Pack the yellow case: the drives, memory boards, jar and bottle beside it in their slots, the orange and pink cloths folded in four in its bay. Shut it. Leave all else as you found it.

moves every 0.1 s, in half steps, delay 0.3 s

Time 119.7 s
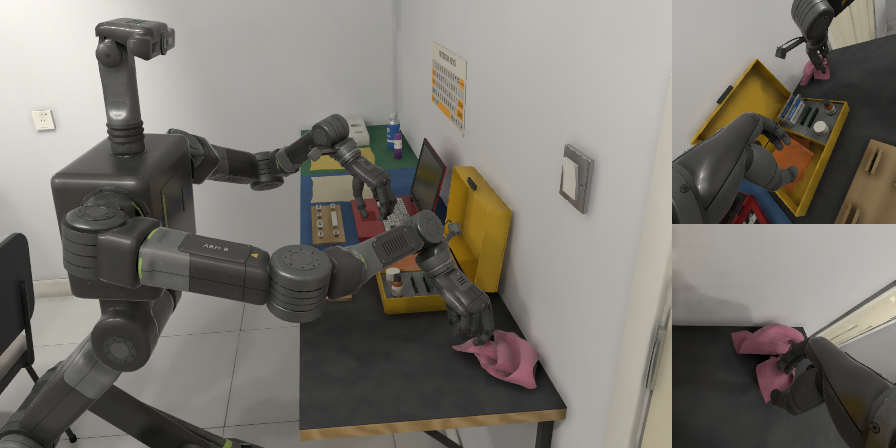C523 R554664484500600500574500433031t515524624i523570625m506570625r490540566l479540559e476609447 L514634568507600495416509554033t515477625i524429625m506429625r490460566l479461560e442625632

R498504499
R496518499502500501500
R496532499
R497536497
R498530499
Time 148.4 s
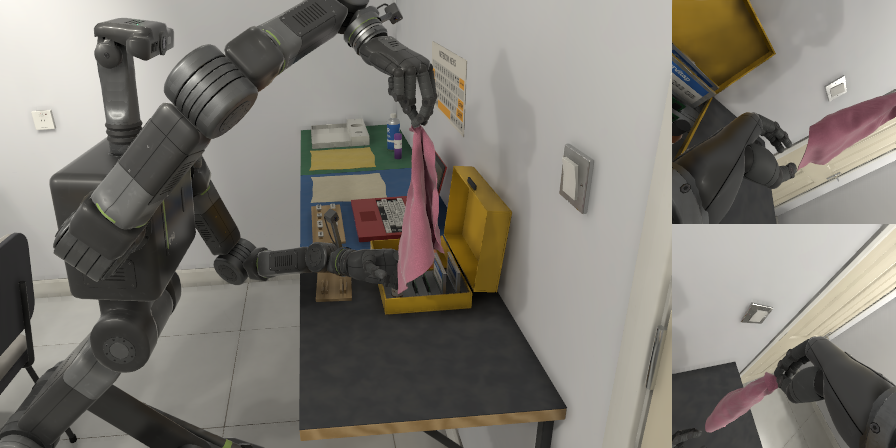C523 R527555481512599488569483430000t517549621i524555624m506554624r490543556l478542551e453533447 L518635498516483403401500483023t515472625i524434625m506434625r490460567l478461559e425669583

L507488451
L507488451500504500500t500499500i500501500m500501500
L504490458500504500500t500495499r500500499
L501490466t500499500
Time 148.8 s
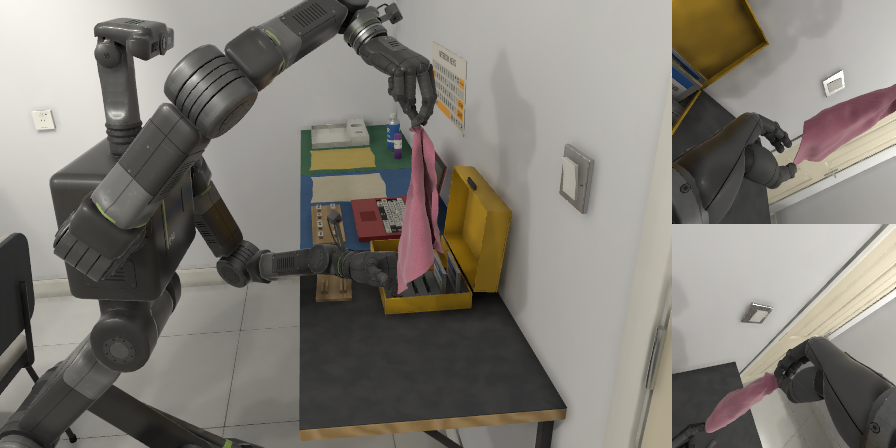C523 R527555481512599488569483430000t517549621i524555624m506554624r490543556l478542551e453533447 L519634492514482402401500486023t515472625i524434625m506434625r490460567l478461559e428669579

L500494478
R497496501 L499494487
L500496494t500501500
hold
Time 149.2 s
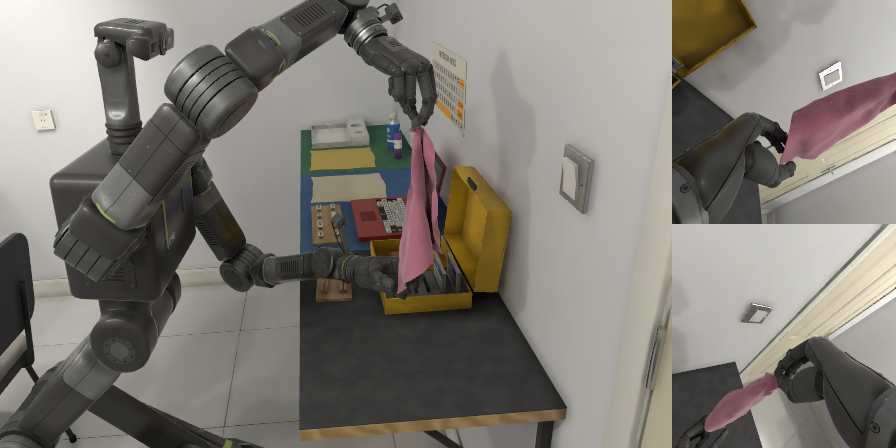C523 R527555481512599488569483430000t517549621i524555624m506554624r490543556l478542551e453533447 L520632484511482402401500488020t515470624i524435625m506435625r490460566l478461559e431668572

hold
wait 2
L499498504t500498500i500502500m500502500
Lt500497499i500501500m500501500
L499498504t501492498i500503499m500503499r500500499l500500499
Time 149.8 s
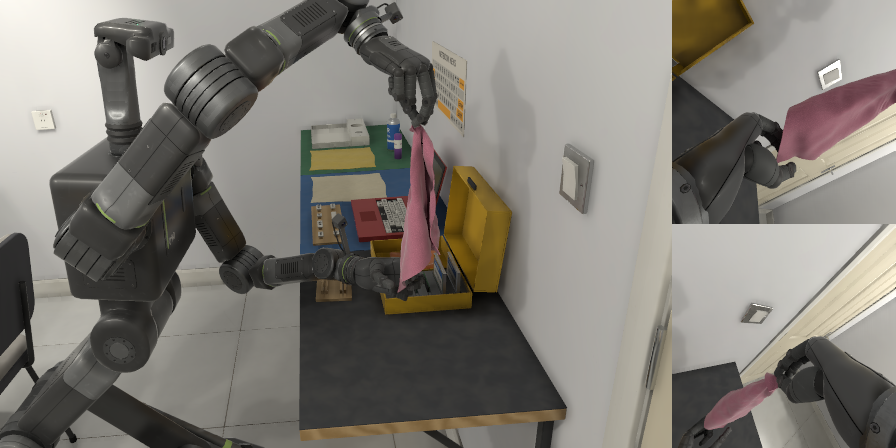C523 R527555481512599488569483430000t517549621i524555624m506554624r490543556l478542551e453533447 L520632482512482402401500488021t515471624i524435625m506435625r490460566l478461559e431668570

L499498504t500497500i500503500m500504500r500500501l501500500
Li500503501r500500501
Lt499500501i500503501m500503501l500500501
Lt500498500i500505500m500504500
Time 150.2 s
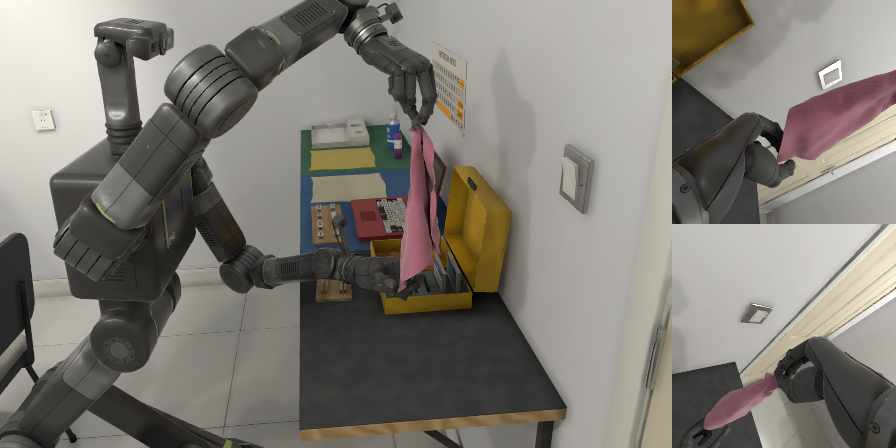C523 R527555481512599488569483430000t517549621i524555624m506554624r490543556l478542551e453533447 L520632483512482402401500488013t516466623i524437625m506438624r490460565l478461559e432668570

Lt500496500i500506499m500505500
Li500506500m500505500
Lt500497500i500505500m500505500
Lt500497500i500505500m500505500
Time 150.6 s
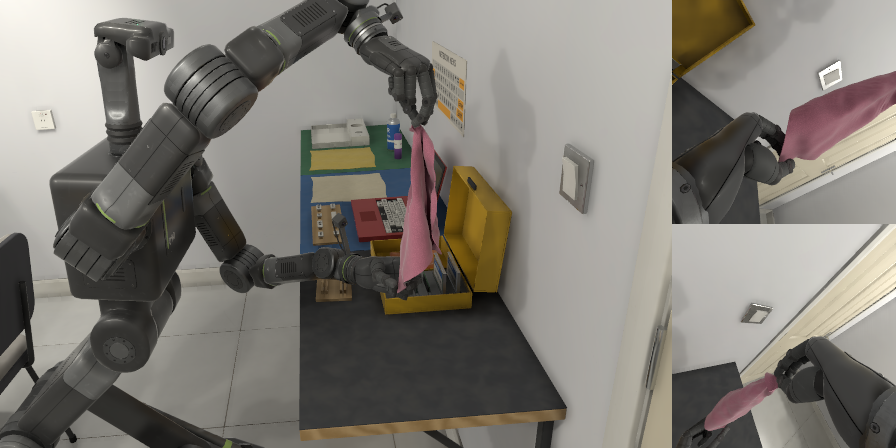C523 R527555481512599488569483430000t517549621i524555624m506554624r490543556l478542551e453533447 L520632483512482402401500488008t515465624i524442625m506442625r490460566l478461560e432668571

Lt500496500i500506499m500505500
Lt500495500i500506499m500505500
Lt500494500m500505500
Lt500492498i498504499m500504498r500500499
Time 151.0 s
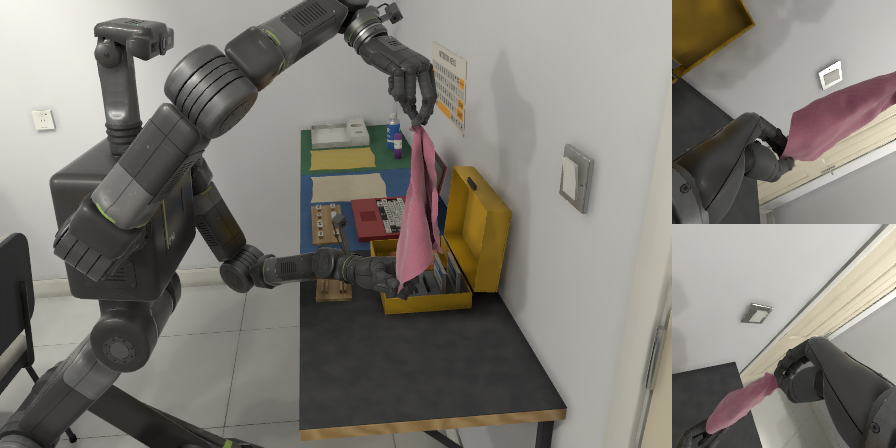C523 R527555481512599488569483430000t517549621i524555624m506554624r490543556l478542551e453533447 L520632483512482402401500488000t515463625i524448626m506448626r490460566l478461560e432668571

Lt502484494i497508497m499508495r500500497l501500498
Lt503477492i496510496m498512494
Lt503477492r500500497l501500497
Lr500500497
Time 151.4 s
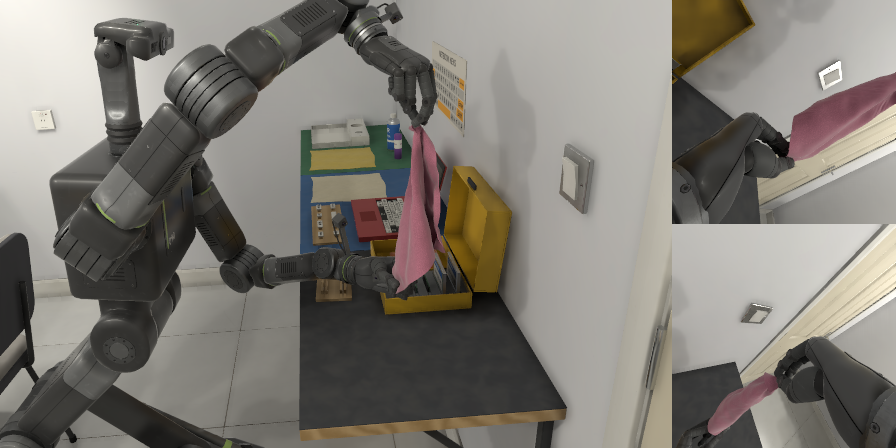C523 R527555481512599488569483430000t517549621i524555624m506554624r490543556l478542551e453533447 L520632483512482402401500488000t514462626i524451625m507450627r490460566l478461560e432668571

Lr500500497l501500497
Lm503510494r500500497
Lr500500497l500500498
Lr500500497l500500498
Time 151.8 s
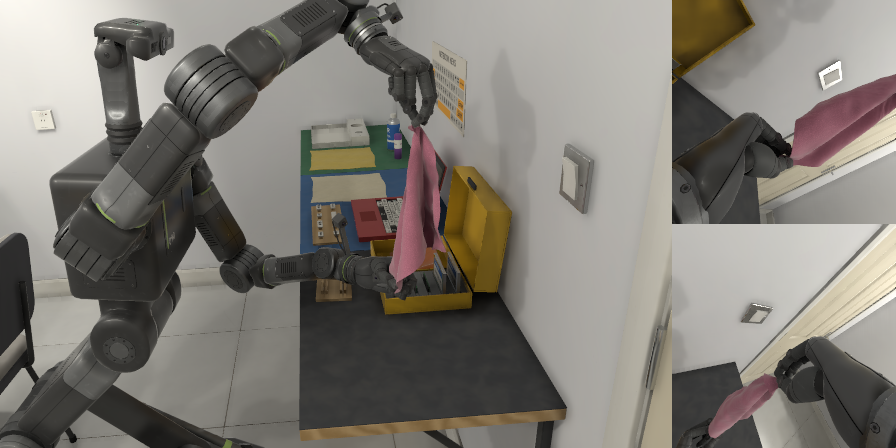C523 R527555481512599488569483430000t517549621i524555624m506554624r490543556l478542551e453533447 L520632483512482402401500488000t513462625i523453625m502452626r490460562l479461556e432668571

Ll500499498
R496498499501500498500 L499494502502500501500r499499498l500499498
R495502491503500497500 L499488508508502501500
R496506479506498496500 L500478515515506500500r500499499l500499499
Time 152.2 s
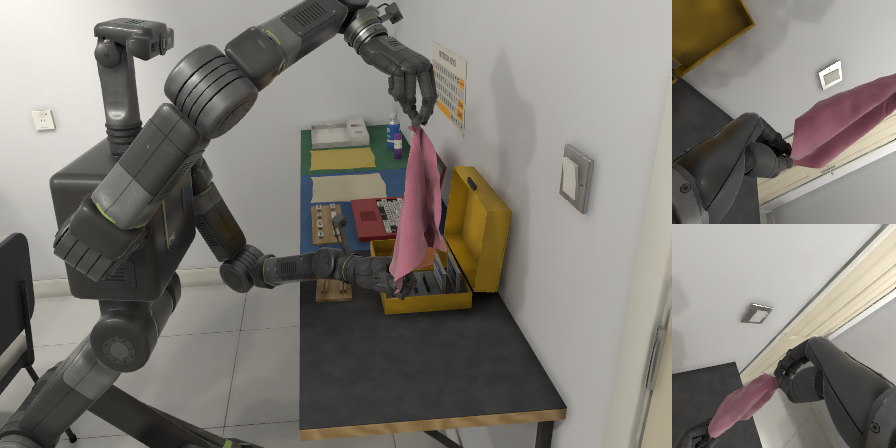C523 R527555481512599488569483430000t517549621i524555624m506554624r490543556l478542551e453533447 L520632483512482402401500488000t513462625i523452625m502452626r491460558l479461553e432668571

R496510462509496493500 L500464526526508500500r500498499
R492516449513494490500 L504452534537510500500l500499499e561468553
R491520436518494488500 L504442543545512501500l500499499e584446575
R489524431520494487500 L505438545551514501500r500499499
